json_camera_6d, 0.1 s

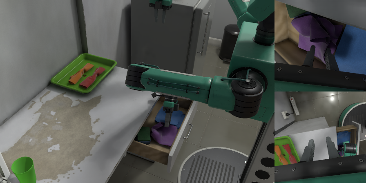R 123 -386 1485, 0 78 62, 91 26 -33, 30. L 158 171 1434, -13 99 4, 32 0 95, 25. Base. Camera 1692, 1 -78 -62
{"right": {"position": [0.123, -0.386, 1.485], "rotation": [0.419, -0.564, 0.712, 0.908, 0.258, -0.330], "gripper": 0.030}, "left": {"position": [0.158, 0.171, 1.434], "rotation": [-0.938, -0.137, 0.318, 0.320, 0.002, 0.947], "gripper": 0.025}, "base": [0.000, 0.000, 0.000]}

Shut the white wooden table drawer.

{"right": {"position": [0.123, -0.386, 1.485], "rotation": [0.419, -0.564, 0.712, 0.908, 0.258, -0.331], "gripper": 0.030}, "left": {"position": [0.161, 0.165, 1.439], "rotation": [-0.938, -0.138, 0.319, 0.322, -0.001, 0.947], "gripper": 0.025}, "base": [0.000, 0.000, 0.000]}
